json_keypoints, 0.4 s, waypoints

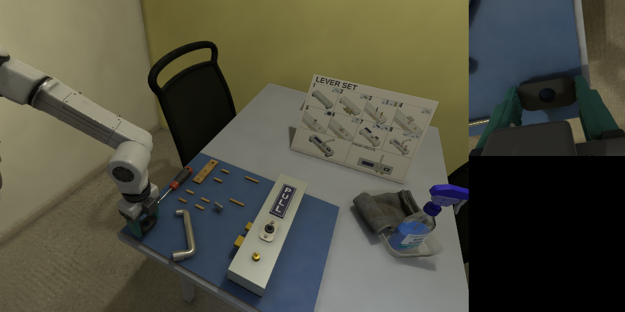R 603 -78 790, 0 -1 -100, -84 54 0, 58. Base. Camera 165 -265 1415, 76 -8 -65, -5 -100 6
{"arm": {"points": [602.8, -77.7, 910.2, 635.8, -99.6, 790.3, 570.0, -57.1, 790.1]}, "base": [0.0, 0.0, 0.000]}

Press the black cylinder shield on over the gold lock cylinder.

{"arm": {"points": [541.1, -216.5, 956.8, 570.3, -234.7, 836.8, 512.0, -198.2, 836.8]}}
